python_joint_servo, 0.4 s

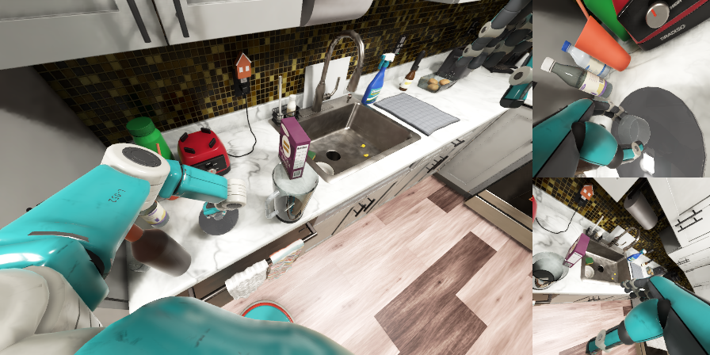R joints 117 40 -61 109 -91 113 -114, 299 -106 501, 0 0 -100, 100 0 0, 63, tips 10 -8 81, 14 69 82, 3 70 83, -8 70 80, -19 69 68. L joints 70 37 -120 81 57 -80 159, 302 246 63, 0 0 -100, 9 -100 0, 29, tips 10 -11 82, 16 -50 83, 4 -49 82, -6 -26 40, -14 -26 36. Torso joints 556. Camera 96 23 561, 60 18 -78, 29 -96 0
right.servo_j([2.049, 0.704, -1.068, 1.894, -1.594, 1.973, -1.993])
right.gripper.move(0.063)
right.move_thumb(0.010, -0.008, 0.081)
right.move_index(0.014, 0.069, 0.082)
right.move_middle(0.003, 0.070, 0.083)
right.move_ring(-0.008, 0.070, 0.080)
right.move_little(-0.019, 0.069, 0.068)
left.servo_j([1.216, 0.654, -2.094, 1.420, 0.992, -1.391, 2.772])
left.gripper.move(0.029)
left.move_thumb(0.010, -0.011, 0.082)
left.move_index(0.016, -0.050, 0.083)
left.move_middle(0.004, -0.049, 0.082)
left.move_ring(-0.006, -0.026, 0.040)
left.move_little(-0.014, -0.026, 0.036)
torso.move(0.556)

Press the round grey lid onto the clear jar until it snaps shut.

right.servo_j([2.045, 0.703, -1.070, 1.894, -1.598, 1.970, -1.993])
left.servo_j([1.412, 0.745, -2.015, 1.774, 0.918, -1.595, 2.601])
left.gripper.move(0.014)
left.move_thumb(0.011, -0.027, 0.079)
left.move_index(0.015, -0.043, 0.082)
left.move_middle(0.004, -0.041, 0.080)
left.move_ring(-0.006, -0.027, 0.038)
left.move_little(-0.014, -0.027, 0.034)
